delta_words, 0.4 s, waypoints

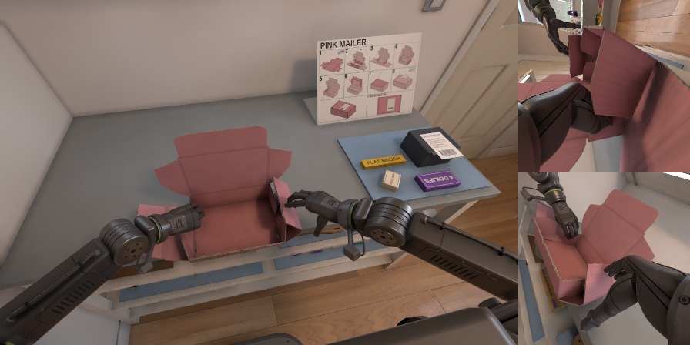R 108 524 285, -32 94 14, -68 -33 66, 81, tips 13 -10 103, 18 89 104, 3 89 105, -10 90 102, -23 85 87. L -178 577 317, -5 75 66, -98 8 -17, 0, tips 13 -34 104, 18 -44 106, 4 -44 105, -11 -44 102, -24 -40 92. Base. Head -11 50. Camera 622, 0 77 64, 100 0 0

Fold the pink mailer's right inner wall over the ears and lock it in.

R left 5 down 8 near 8 tipnear 1 cw 20 tipleft 4t500500500i500501500r500499500l499503498 L down 1 tipaway 0t506471484i497521489m499508495r501503499l500500500 B500500500
